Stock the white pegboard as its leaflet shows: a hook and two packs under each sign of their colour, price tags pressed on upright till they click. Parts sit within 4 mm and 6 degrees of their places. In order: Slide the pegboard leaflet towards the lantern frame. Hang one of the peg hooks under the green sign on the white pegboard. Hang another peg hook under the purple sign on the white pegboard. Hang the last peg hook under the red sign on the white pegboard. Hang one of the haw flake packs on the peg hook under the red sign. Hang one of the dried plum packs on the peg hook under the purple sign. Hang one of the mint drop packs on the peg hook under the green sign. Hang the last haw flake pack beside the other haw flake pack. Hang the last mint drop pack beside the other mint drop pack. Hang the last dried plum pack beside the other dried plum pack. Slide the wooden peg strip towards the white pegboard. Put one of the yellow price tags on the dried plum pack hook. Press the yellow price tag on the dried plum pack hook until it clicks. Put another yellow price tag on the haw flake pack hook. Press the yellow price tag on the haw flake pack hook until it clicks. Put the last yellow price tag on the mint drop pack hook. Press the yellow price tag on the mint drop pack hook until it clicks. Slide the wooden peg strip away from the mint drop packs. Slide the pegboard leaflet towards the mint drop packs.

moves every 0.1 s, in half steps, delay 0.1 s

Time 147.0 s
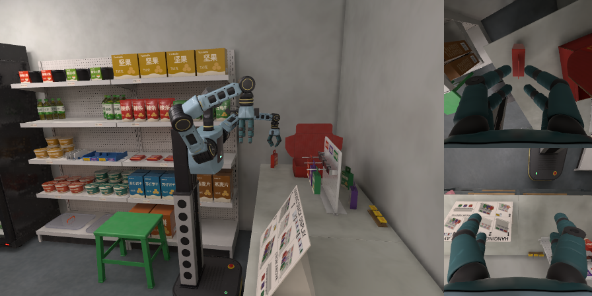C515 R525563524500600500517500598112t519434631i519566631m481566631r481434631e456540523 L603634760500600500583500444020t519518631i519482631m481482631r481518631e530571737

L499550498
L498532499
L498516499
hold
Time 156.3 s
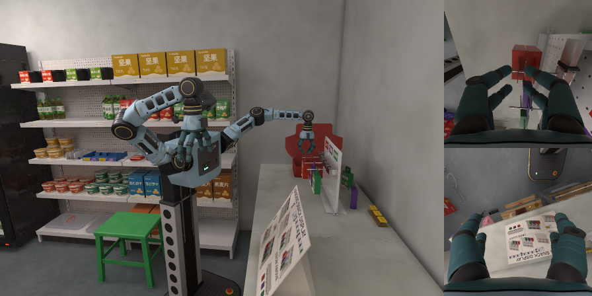C515 R475563468500600500551500586112t519434631i519566631m481566631r481434631e409540491 L628613640498600501599502485019t519518631i519482631m481482631r481518631e554560658

L495398494504510499500
L494414499504516499500
L495432504506516501500
L495454506504514502500
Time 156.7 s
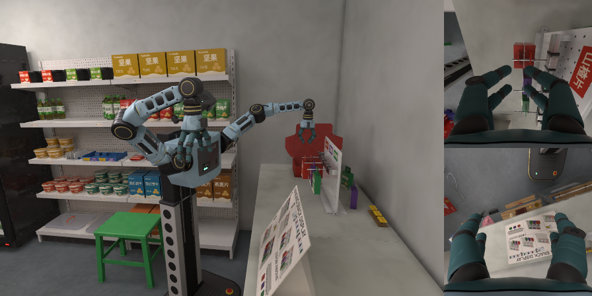C515 R475563468500600500551500586112t519434631i519566631m481566631r481434631e409540491 L627596639498600503598502479020t519518631i519482631m481482631r481518631e554555652

L498472507503510500500
L498486504
hold
hold
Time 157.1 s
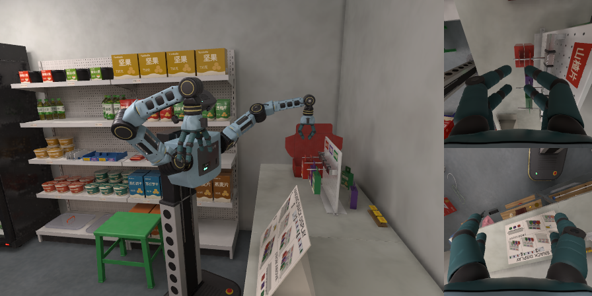C515 R475563468500600500551500586112t519434631i519566631m481566631r481434631e409540491 L627591640498600504596503474020t519518631i519482631m481482631r481518631e554554649

hold
L496498501
R497490500e502488499 L496488501e503494500
R497472500e502472499 L497472502e504476499
R497454500e503454500 L498454501e505460496
R497442502e503446500 L497442500e504448492
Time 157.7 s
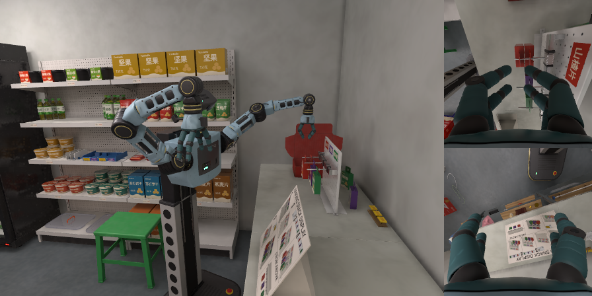C515 R475562468500600500551500586112t519434631i519566631m481566631r481434631e409538491 L627590640498600505597503474020t519518631i519482631m481482631r481518631e554552649

R497442502e504444502 L497440500e502448493
R496450501e502448499 L497448500e502450499
R497468500e499462498 L497466500e501462502
Le501480502
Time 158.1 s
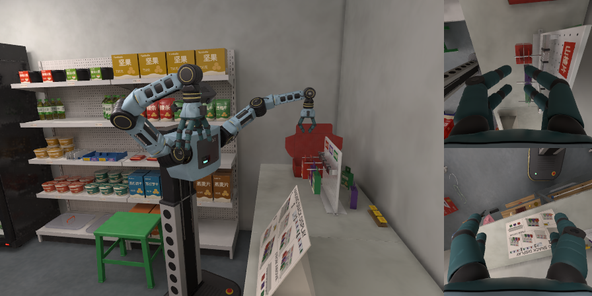C515 R475552468500600500551500586112t519434631i519566631m481566631r481434631e410529491 L627580640498600505596503474020t519518631i519482631m481482631r481518631e555544649

hold
hold
hold
B498504494
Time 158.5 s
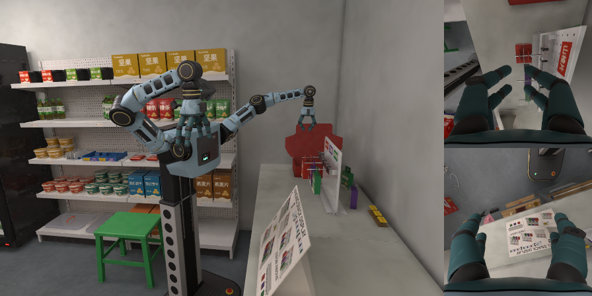C515 R475551468500600500551500586112t519434631i519566631m481566631r481434631e409527491 L627578640498600505597503474020t519518631i519482631m481482631r481518631e555541649

B495515481
B490528464
B486540449
B483549437
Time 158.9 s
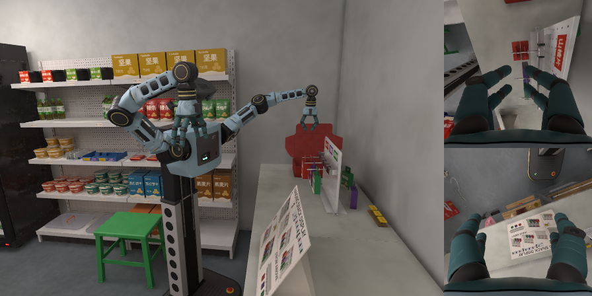C515 R470551471500600501555499584112t519434631i519566631m481566631r481434631e406527500 L631578635499600505595503469020t519518631i519482631m481482631r481518631e559541650

B482555431
B482556429
L500500497 B483553433
B486546441
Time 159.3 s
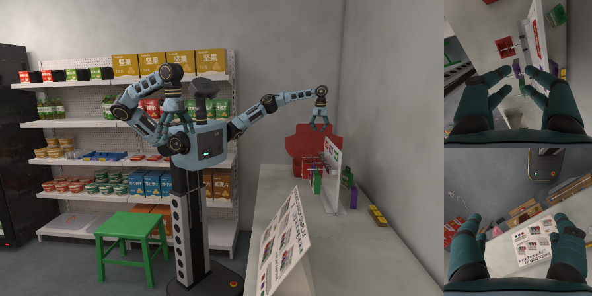C515 R454550495500600500570500572112t519434631i519566631m481566631r481434631e396527533 L643578625500600505587503452020t519518631i519482631m481482631r481518631e575541651

B489536455
B492523471
B495510486
B494507487
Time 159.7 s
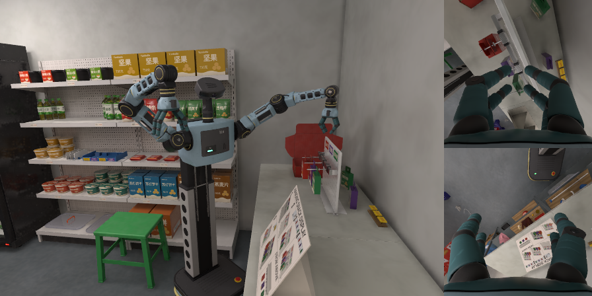C515 R447550511500600500578500562112t519434631i519566631m481566631r481434631e393527557 L651579616500600505580503441020t519518631i519482631m481482631r481518631e587541650

B487515475
B478526458
B471535444
B466542434
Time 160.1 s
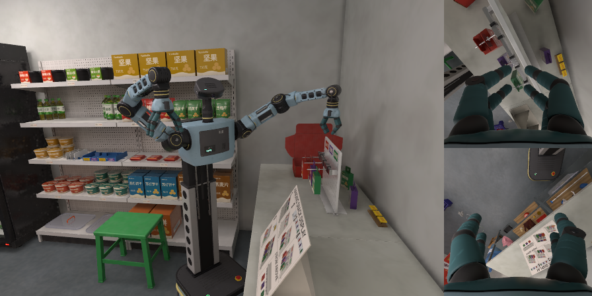C515 R438552518500600501583499556112t519434631i519566631m481566631r481434631e390527571 L650578607501600506576503435020t519518631i519482631m481482631r481518631e590541650

B464546429
B465545430
B468540435
B473533446
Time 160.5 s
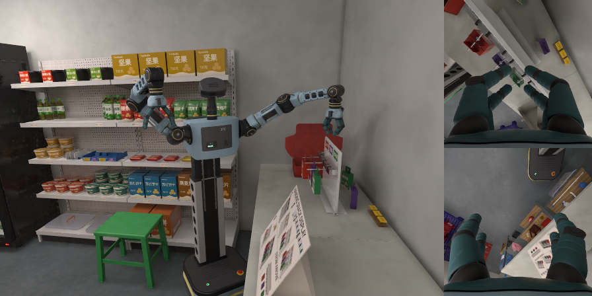C515 R426550553500600500592500539112t519434631i519566631m481566631r481434631e387527609 L651578598501600504561502421020t519518631i519482631m481482631r481518631e598541648

B480524460
B488514478
hold
hold
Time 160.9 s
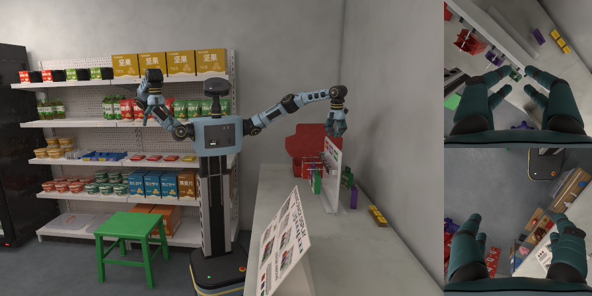C515 R421550572500600500596500527112t519434631i519566631m481566631r481434631e389527633 L649578590502600504551503414020t519518631i519482631m481482631r481518631e603541646

hold
hold
hold
hold
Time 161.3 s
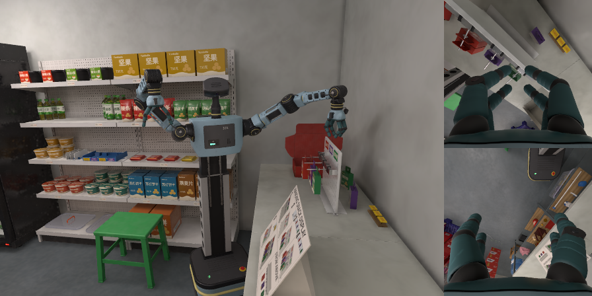C515 R420551570500600500596500527112t519434631i519566631m481566631r481434631e389527633 L649578588502600505551503414020t519518631i519482631m481482631r481518631e603541646

hold
hold
hold
hold
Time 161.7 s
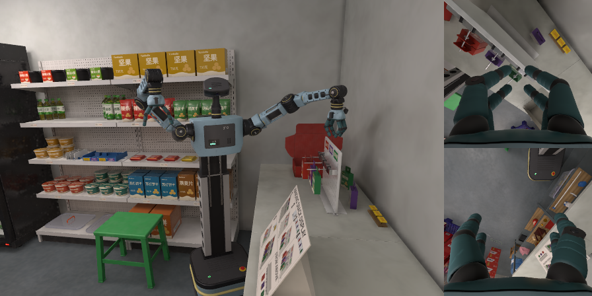C515 R420550571500600500596500527112t519434631i519566631m481566631r481434631e389527633 L649578589502600504551503414020t519518631i519482631m481482631r481518631e603541647

hold
hold
L513502519500514500500
L529506533502528502500
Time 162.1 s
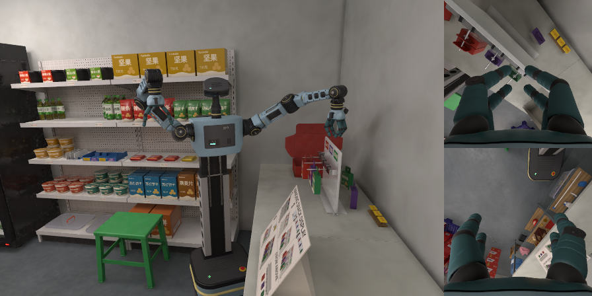C515 R420551571500600500596500527112t519434631i519566631m481566631r481434631e389527633 L649578589502600504551503414020t519518631i519482631m481482631r481518631e603541647

L546512551504546503500
L558518565504560503500
L566522575504570501500
L569526579504576501500
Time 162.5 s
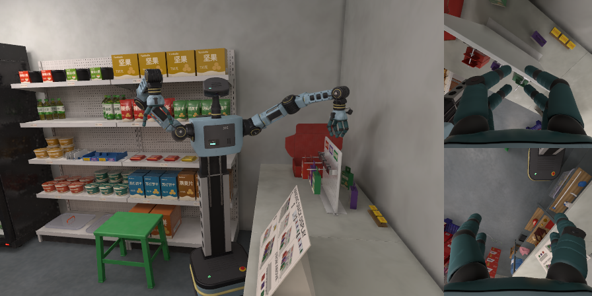C515 R420551571500600500596500527112t519434631i519566631m481566631r481434631e389527633 L655580596502600505531505405020t519518631i519482631m481482631r481518631e605543649

L569532579506580501500
L567536579506580499500
L566540577506580499500
L566544577507580497500
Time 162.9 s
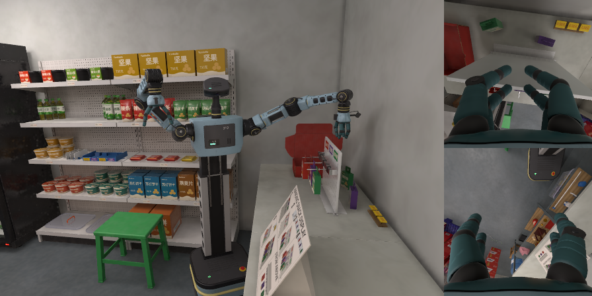C515 R420550571500600500596500527112t519434631i519566631m481566631r481434631e389527633 L668585609503600507486507401020t519518631i519482631m481482631r481518631e609547654

L563552578509582497500
L562558576507582495500
L558566575507582495500
L556576575507580495500
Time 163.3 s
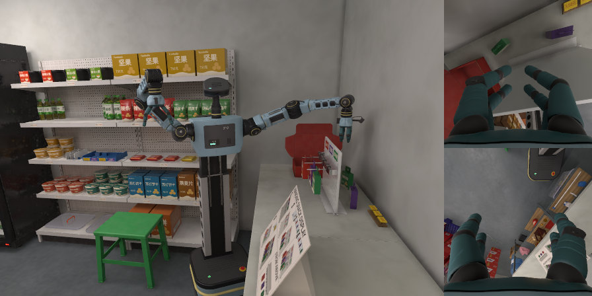C515 R420550571500600500596500527112t519434631i519566631m481566631r481434631e389527633 L679594621508599508442511419020t519518631i519482631m481482631r481518631e612552659

L552590574507580495500
L548602571505578495500
L538606562503568496500
L528604550503556496500
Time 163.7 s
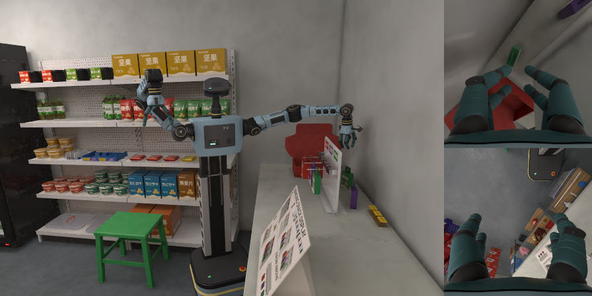C515 R420550571500600500596500527112t519434631i519566631m481566631r481434631e389527633 L689609634513599506412515454020t519518631i519482631m481482631r481518631e615560668

L516590537503542496500e505558540
L510572526501530496500e505550529
L503548515500518498500e501538518
L501530508500510498500e500524510
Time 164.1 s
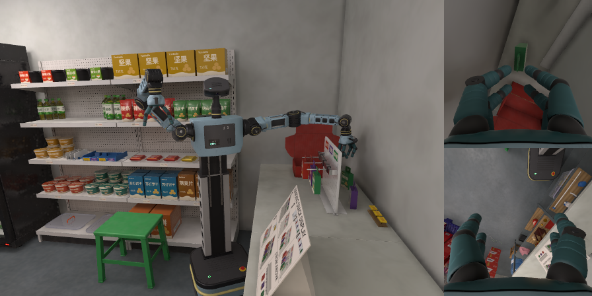C515 R420550571500600500596500527112t519434631i519566631m481566631r481434631e389527633 L693625641516599503403517481020t519518631i519482631m481482631r481518631e617570675

L497514506e501514506
L497504504e499504504
hold
hold
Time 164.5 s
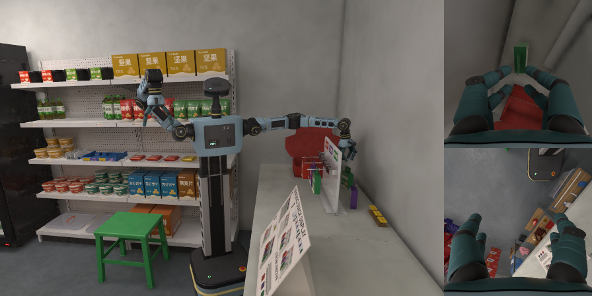C515 R420550571500600500596500527112t519434631i519566631m481566631r481434631e389527633 L694629642517598503403517485020t519518631i519482631m481482631r481518631e617573677

hold
hold
hold
L500510500
L502524498
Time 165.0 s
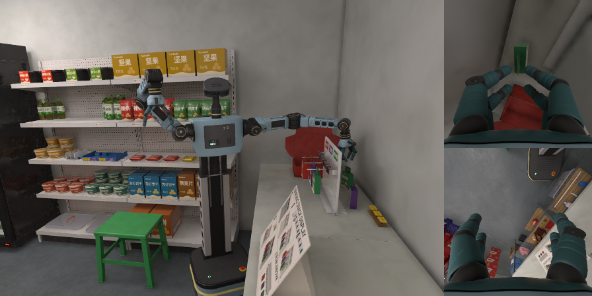C515 R420550571500600500596500527112t519434631i519566631m481566631r481434631e389527633 L694629642517598503403517485020t519518631i519482631m481482631r481518631e617573677

L504534499
L505536497
L506536499
L506536499498500500500
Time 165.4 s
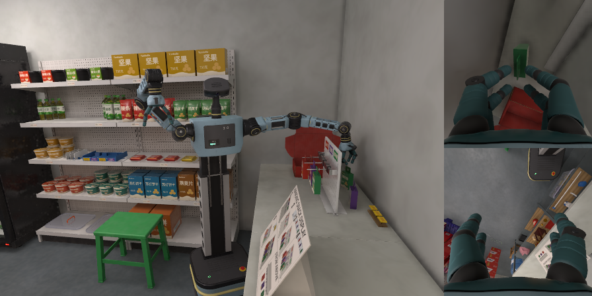C515 R420550571500600500596500527112t519434631i519566631m481566631r481434631e389527633 L695635641517598503403517485020t519518631i519482631m481482631r481518631e617572674

L506536503
L504532501
L502526502
L502518500
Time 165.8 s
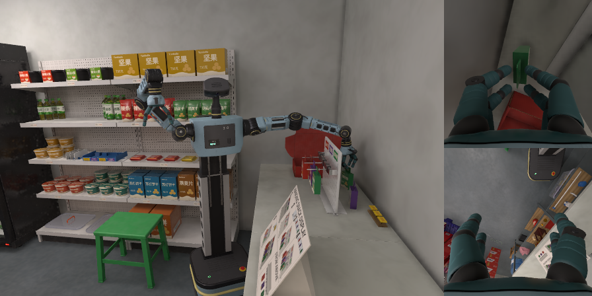C515 R420550571500600500596500527112t519434631i519566631m481566631r481434631e389527633 L696641641517599503403517485020t519518631i519482631m481482631r481518631e617572670

L500510502
hold
hold
hold
hold
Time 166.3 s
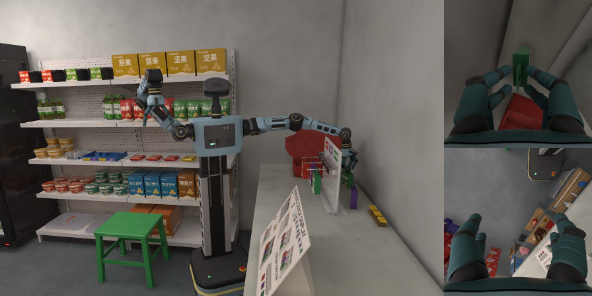C515 R420550571500600500596500527112t519434631i519566631m481566631r481434631e389527633 L696644641517599502403517485020t519518631i519482631m481482631r481518631e618573668

hold
hold
L496496501
hold
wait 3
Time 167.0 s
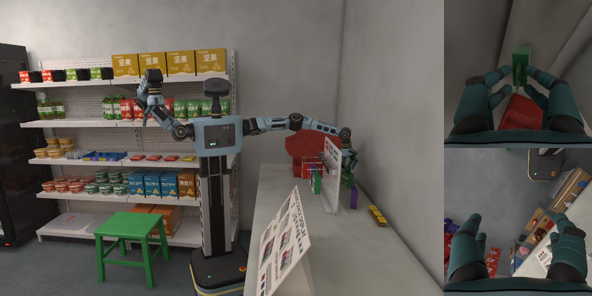C515 R420550571500600500596500527112t519434631i519566631m481566631r481434631e389527633 L696643641517599502403517485020t519518631i519482631m481482631r481518631e618573669

Lt500495500i500505500m500504500r500496500
hold
Li500505500r500496500
Lt500495500i500505500m500504500r500496500
Lt500495500i500505500m500504500r500496500
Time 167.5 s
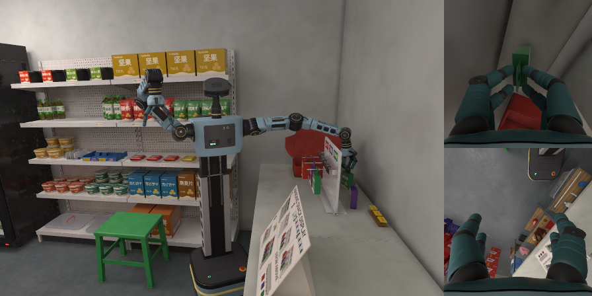C515 R420550571500600500596500527112t519434631i519566631m481566631r481434631e389527633 L696643641517599502403517485010t519513631i519487631m481485631r481515631e618573669

Lt500495500i500505500m500504500r500496500
Lt500495500i500505500m500504500r500496500
Lt500495500i500505500m500504500r500496500
Lt501500500i500501500m500504500r500496500
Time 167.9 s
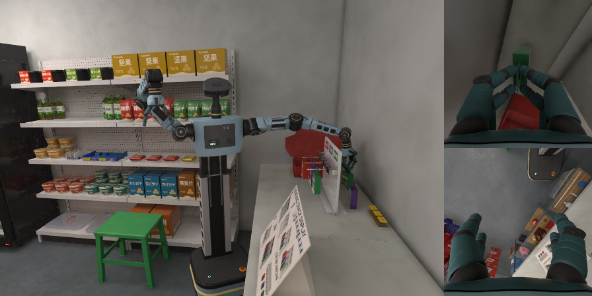C515 R420550571500600500596500527112t519434631i519566631m481566631r481434631e389527633 L696643641517599502403517485000t519508631i519491631m481490631r481510631e618573669

Lt500501499i500500499m500504500r500496500
Lt500501499m500502500r500496500
Lt500492497i500511495m500507496r500493496
Lt500486494i500520490m500516491r500484491
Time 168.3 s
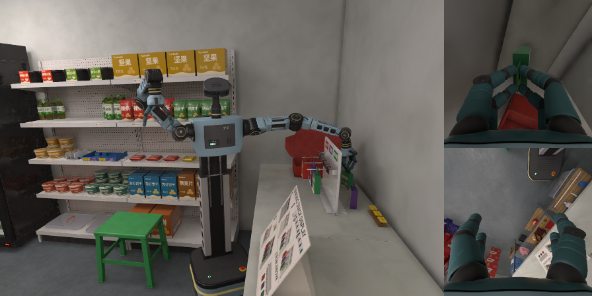C515 R420550571500600500596500527112t519434631i519566631m481566631r481434631e389527633 L696643641517599502403517485001t519508631i519491631m481492631r481507631e618573669

Lt500483492i500526486m500523487r500478486
L498482502
L498456502m500521488r500479488
L496422497r500480488
